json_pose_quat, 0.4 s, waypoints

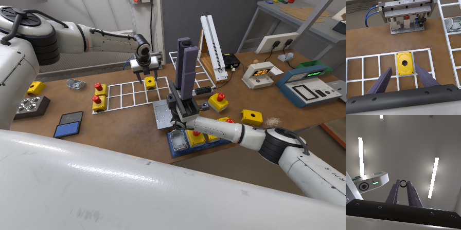R 362 37 427, 1 1 100, 87 50 -1, 25. L 657 284 64, 30 15 -94, 47 -88 1, 81. Base. Head 13 57. Camera 138 15 545, 53 12 -84, 22 -98 0
{"right": {"position": [0.362, 0.037, 0.427], "rotation": [0.866, -0.005, 0.002, -0.499], "gripper": 0.025}, "left": {"position": [0.657, 0.284, 0.064], "rotation": [0.038, -0.956, -0.239, -0.166], "gripper": 0.081}, "base": [0.000, 0.000, 0.000], "head": [0.218, 1.000]}

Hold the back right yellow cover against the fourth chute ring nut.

{"right": {"gripper": 0.015}, "left": {"position": [0.680, 0.287, 0.027], "rotation": [0.041, -0.957, -0.230, -0.171]}}
